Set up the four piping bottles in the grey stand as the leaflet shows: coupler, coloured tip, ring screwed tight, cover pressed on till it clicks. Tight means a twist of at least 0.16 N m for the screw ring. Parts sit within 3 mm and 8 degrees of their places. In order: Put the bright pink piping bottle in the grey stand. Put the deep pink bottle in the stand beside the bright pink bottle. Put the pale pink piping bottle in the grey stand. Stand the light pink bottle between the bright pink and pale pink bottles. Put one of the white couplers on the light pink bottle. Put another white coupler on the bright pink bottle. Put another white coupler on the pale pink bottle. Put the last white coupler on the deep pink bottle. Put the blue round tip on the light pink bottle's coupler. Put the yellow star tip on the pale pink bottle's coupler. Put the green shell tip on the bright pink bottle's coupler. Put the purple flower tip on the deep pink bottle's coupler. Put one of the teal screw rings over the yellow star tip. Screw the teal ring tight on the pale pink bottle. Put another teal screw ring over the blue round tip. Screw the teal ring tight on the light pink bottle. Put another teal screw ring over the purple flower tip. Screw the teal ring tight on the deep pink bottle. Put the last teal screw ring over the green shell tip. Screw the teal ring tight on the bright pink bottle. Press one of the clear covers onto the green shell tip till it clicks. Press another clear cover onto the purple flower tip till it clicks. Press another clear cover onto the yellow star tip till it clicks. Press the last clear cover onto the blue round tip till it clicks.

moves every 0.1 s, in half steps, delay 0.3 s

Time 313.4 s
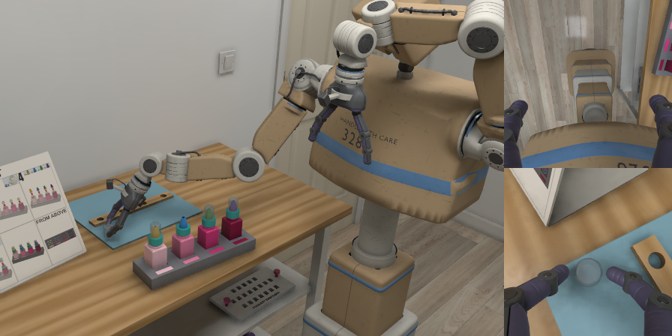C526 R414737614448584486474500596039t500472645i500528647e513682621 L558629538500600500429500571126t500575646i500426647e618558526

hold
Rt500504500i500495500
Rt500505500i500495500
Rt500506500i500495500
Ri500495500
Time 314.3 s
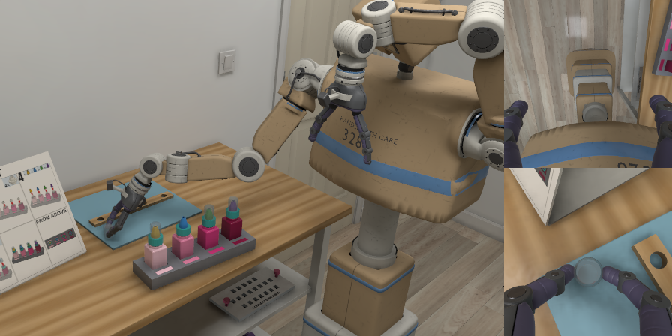C526 R414738613447584486474500596026t500479647i500521647e513682621 L558629538500600500429500571126t500575646i500426647e618558526

Rt500525488
R503494500
R506488500
R513474495500498500500
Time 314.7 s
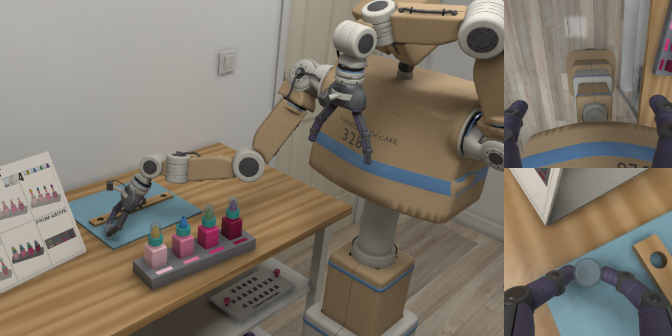C526 R414738613447584486474500596022t500480645i500519646e513682621 L558629538500600500429500571126t500575646i500426647e618558526

R525462488500496500500e517512502
R547452472500492500500
R565448462500488500500
R574444454500488500500
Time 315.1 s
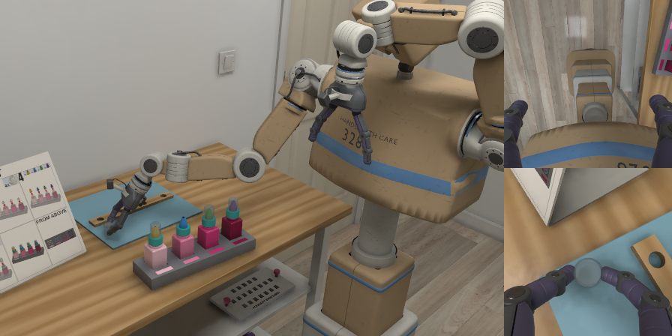C526 R415736613447584485473500596022t500480645i500519646e514683621 L558629538500600500429500571126t500575646i500426647e618558526

R579442453501486499500
R580444451501486499500
R580444451500486500500
R581444452499486499500
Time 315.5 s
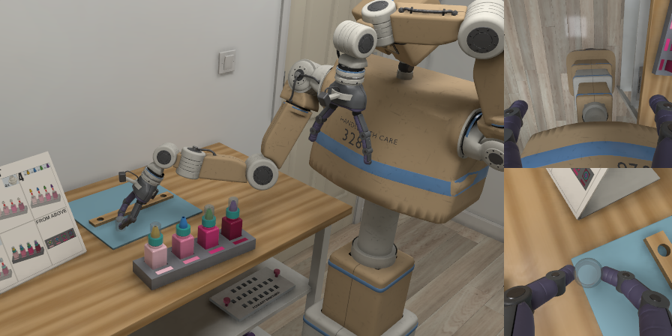C526 R426726606448584482467500594022t500480645i500519646e524688620 L558629538500600500429500571126t500575646i500426647e618558526

R581442452499486499500
R579442453499486499500
R576444453500486497500
R572448457500486497500
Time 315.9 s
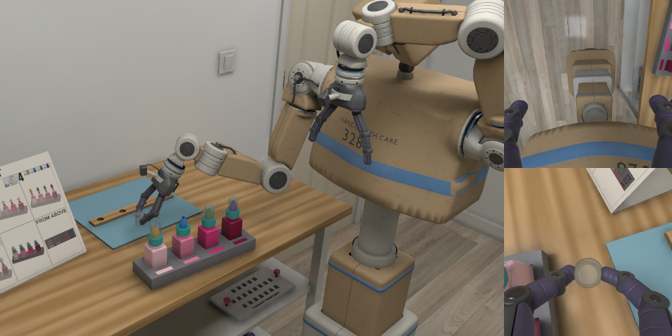C526 R442715596450584478458499591022t500480645i500519646e532692626 L558629538500600500429500571126t500575646i500426647e618558526

R562456465500488500500e493498510
R547466472500490500500e496498499
R532476480
R518484489
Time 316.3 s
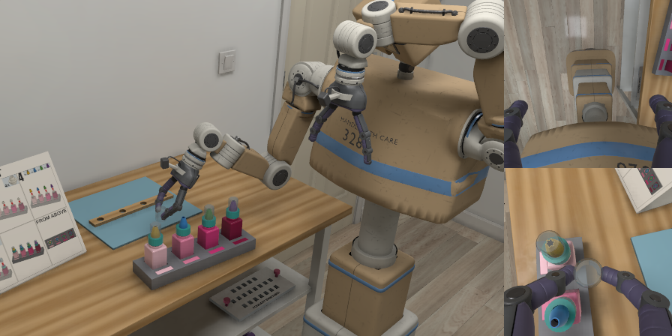C526 R457704587453584473450499587022t500480645i500519646e531692634 L558629538500600500429500571126t500575646i500426647e618558526

R508492497499498499500
hold
hold
R517498508
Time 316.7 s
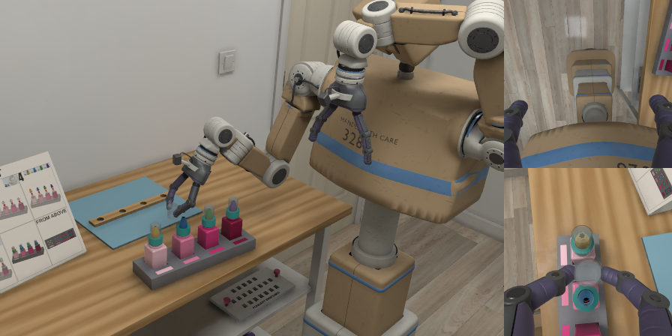C526 R464699583454584472446499584022t500480645i500519646e530692636 L558629538500600500429500571126t500575646i500426647e618558526

R530500517
R536502522
R532504521
R519506512
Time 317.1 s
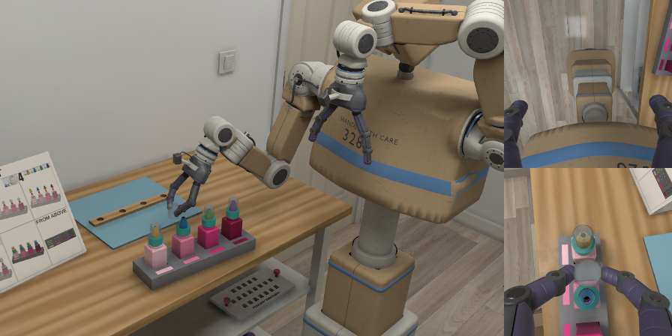C526 R465699583454584471446500584022t500480645i500519646e531692635 L558629538500600500429500571126t500575646i500426647e618558526

R507508504
R503516500
R503524500
R504528501
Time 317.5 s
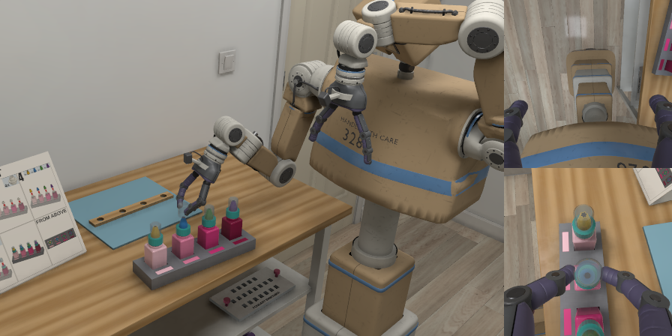C526 R471700587454584471446500584022t500480645i500519646e535693641 L558629538500600500429500571126t500575646i500426647e618558526

R504526501
R503518500
R503508500
R503508500
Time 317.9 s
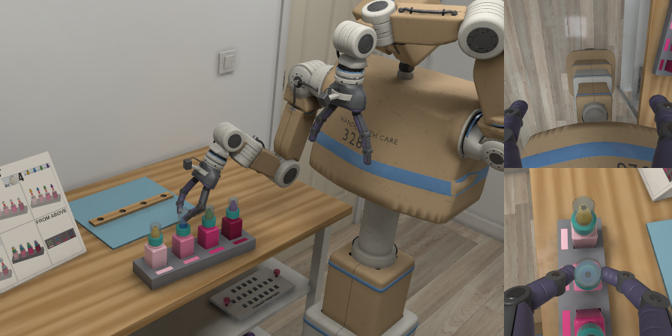C526 R471705587454584471446500584022t500480645i500519646e539694641 L558629538500600500429500571126t500575646i500426647e618558526

R503514500
R503518500
R504524501
R503524500
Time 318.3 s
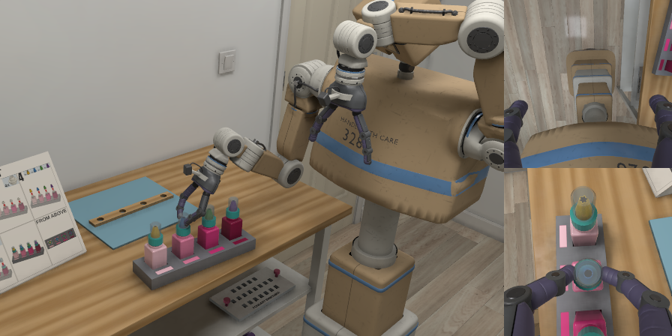C526 R471709587454584471446500584022t500481645i500519646e541695642 L558629538500600500429500571126t500575646i500426647e618558526

R503518500
R503506500
R503494500
R503492500
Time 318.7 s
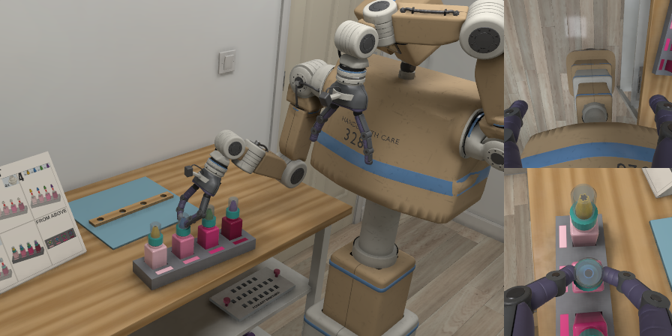C526 R471710587453583470446500584022t500481644i500519645e543695642 L559629538500600500429500571126t500575646i500426647e618558526

hold
R504496501
hold
hold
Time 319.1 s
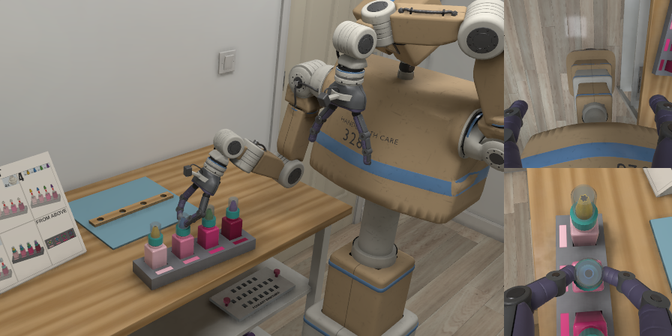C526 R471709587454584471446500584022t500481645i500520646e541695642 L558629538500600500429500571126t500575646i500426647e618558526

R503494500t500518493i500472488
Rt500506498i500490497
R503492500t500499500i500501500
R503490500t500497500i500503500
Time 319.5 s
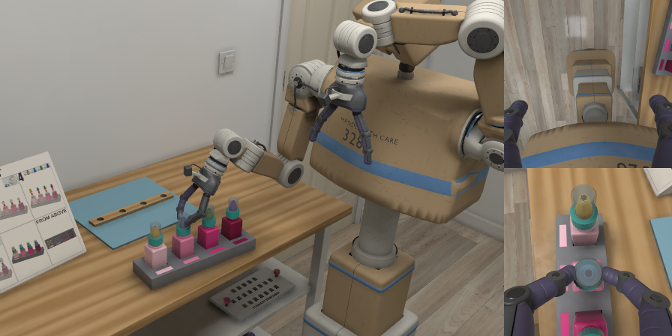C526 R471709587454584471446500584022t500481645i500520646e541695642 L558629538500600500429500571126t500575646i500426647e618558526

R503476500t500496500i500505500
R503458500t500482500i500518500
R504440501496500504500t500478500i500521500
R504428501495500509500t500483500i500517500
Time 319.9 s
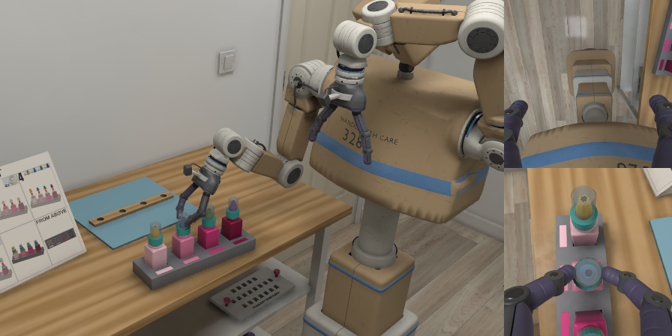C526 R471709587454584471446500584027t500478645i500522646e541694642 L558629538500600500429500571126t500575646i500426647e618558526

R504426501493500510500t500493500i500508500
R503436500492500512500
R503452500493500510500
R504464501496500507500
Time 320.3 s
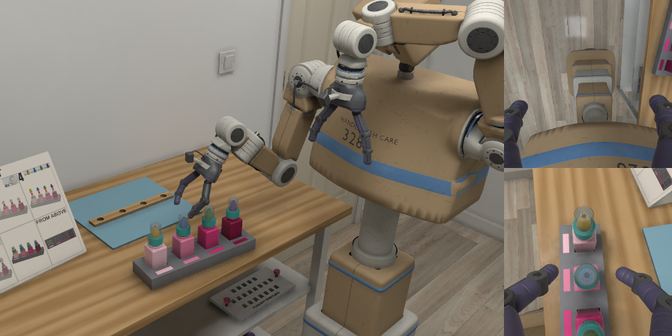C526 R471698587452582469446500584066t500458645i500540647e535693642 L558629538500600500429500571126t500575646i500426647e618558526

R504480501497500503500
hold
hold
hold
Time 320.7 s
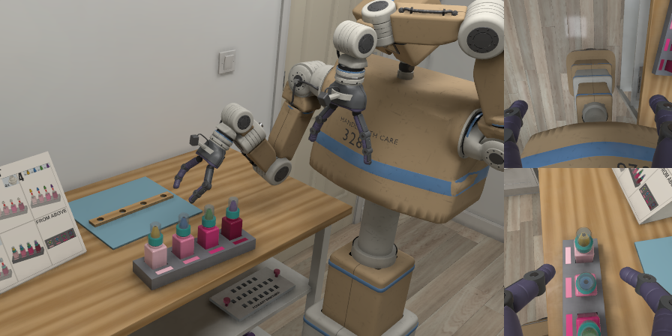C526 R471688587446577466446500584069t500457646i500542647e531692641 L558629538500600500429500571126t500575646i500426647e618558526

hold
R503498500
hold
R504498498
R504498498
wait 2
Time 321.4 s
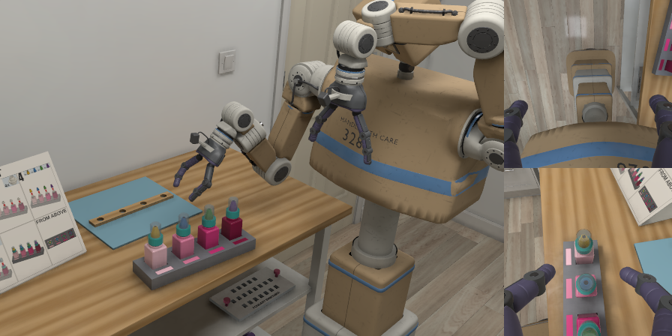C526 R471687587446577465446500584069t500457646i500542647e531692641 L558629538500600500429500571126t500575646i500426647e618558526

hold
hold
hold
hold
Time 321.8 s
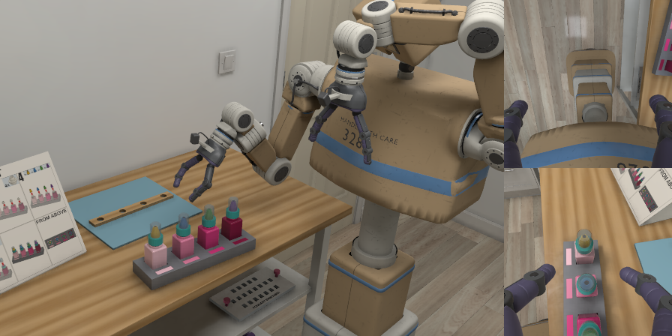C526 R471687587446577465446500584069t500457646i500542647e532692641 L558629538500600500429500571126t500575646i500426647e618558526

hold
hold
hold
hold
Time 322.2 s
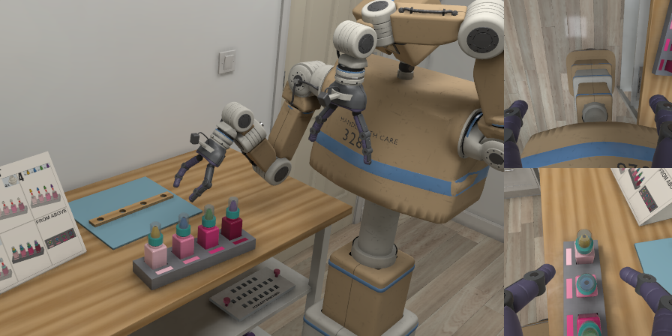C526 R471687587446577465446500584069t500457646i500542647e532692641 L558629538500600500429500571126t500575646i500426647e618558526

done
